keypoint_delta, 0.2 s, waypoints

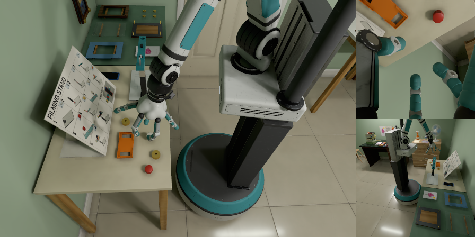R -89 671 482, -28 95 -16, -5 -18 -98, 55, tips 0 -36 146, 112 -37 130, 21 29 146, -21 28 146, -112 -36 129. Base. Camera 1647, 4 78 62, 100 -5 0

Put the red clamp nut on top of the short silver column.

R491527469517503517532513507t500500500i500500500m500500500r499501500l501500501 B500500500
